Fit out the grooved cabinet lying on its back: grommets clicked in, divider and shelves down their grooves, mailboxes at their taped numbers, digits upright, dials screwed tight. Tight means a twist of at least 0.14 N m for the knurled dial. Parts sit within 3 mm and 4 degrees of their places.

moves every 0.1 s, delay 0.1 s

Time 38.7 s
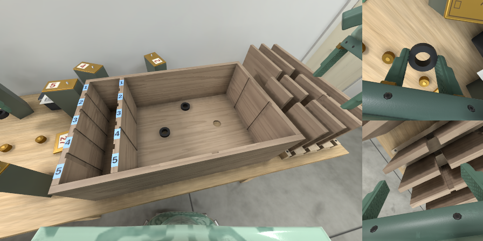C555 R596558314500600500505500600110e633527257 L338590319500600500568500573040e367532253 E500554

L501447499
L501452500
L500461500
L500477500
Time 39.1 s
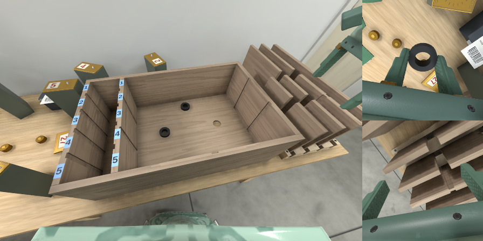C555 R596559314500600500505500600110e633527257 L338569319500600500568500573040e368525255 E500554

L500492499
hold
hold
hold
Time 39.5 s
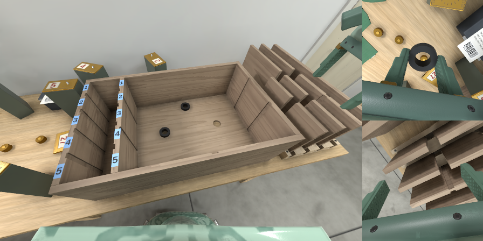C555 R596559314500600500505500600110e633527257 L338563319500600500568500573040e369523256 E500554

hold
B501496500
B504483501
B507468502
B509458502
